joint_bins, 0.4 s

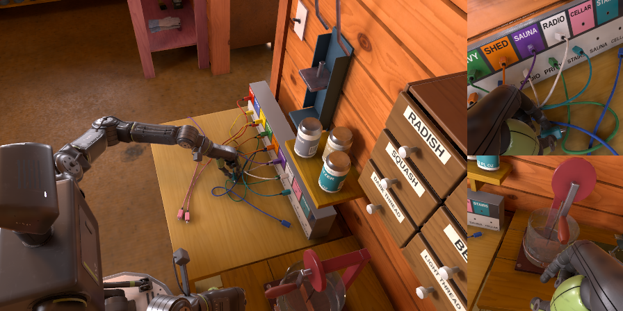R joints 119 74 -87 134 -95 78 -96, 395 -213 255, 9 36 -93, 97 -24 0, 12, tips 15 28 125, 15 65 125, 6 44 74, -10 41 66, -22 39 59. L joints 35 58 -37 101 58 -45 33, 554 269 24, 17 -34 -92, -98 5 -20, 0, tips 15 -38 124, 16 -61 125, 6 -44 74, -10 -40 66, -21 -39 59. Torso joints 283. Base. Camera 321 -485 1125, 19 59 -78, 96 -29 1

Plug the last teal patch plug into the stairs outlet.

128 128 128 128 128 128 128 32 128 128 128 128 128 128 128 128 128 128 128 128 128 128 128 129 135 130 135 134 119 131 0 128 126 128 128 129 128 128 128 125 128 128 125 128 128 126 128 128 128 128
